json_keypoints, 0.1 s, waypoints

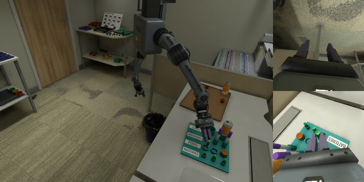R 99 -822 834, -8 -75 -65, -100 10 1, 13. L 68 224 441, 42 28 -87, -56 83 0, 60. Base. Camera -517 -1295 1581, 27 79 -56, 96 -29 4
{"right": {"points": [108.2, -732.2, 912.5, 115.2, -824.0, 833.9, 82.4, -820.8, 834.1]}, "left": {"points": [18.3, 190.5, 544.6, 46.1, 256.8, 440.6, 90.5, 190.4, 440.7]}, "base": [0.0, 0.0, 0.000]}

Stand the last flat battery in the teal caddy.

{"right": {"points": [86.1, -748.4, 875.4, 90.4, -847.1, 805.8, 62.0, -844.1, 805.7]}, "left": {"points": [18.3, 190.5, 544.3, 46.6, 257.1, 440.6, 91.1, 190.6, 440.9]}, "base": [-0.2, 0.0, 0.000]}
